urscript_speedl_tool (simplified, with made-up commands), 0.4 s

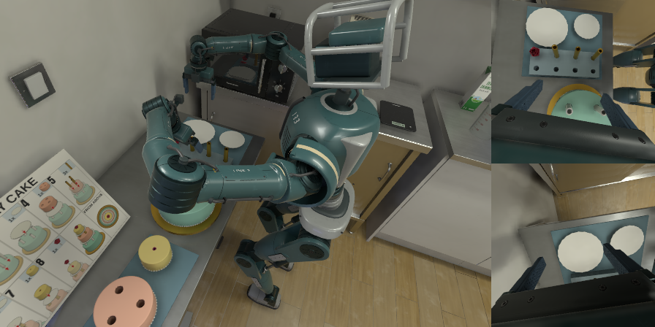R -134 647 1007, 0 100 2, 96 0 -26, 110. L -140 610 651, 22 89 41, 87 1 -48, 110. Base. Camera 1642, 8 73 68, 99 -10 0

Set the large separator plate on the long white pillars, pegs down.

right: speedl(in_tool([0.000, 0.003, 0.079, 0.00, 0.00, 0.02]), a=5)
right: rq_move(1)
left: speedl(in_tool([0.044, -0.051, 0.050, 0.07, -0.38, -0.18]), a=5)
left: rq_move(0)
set_base([0.000, 0.000, 0.000])
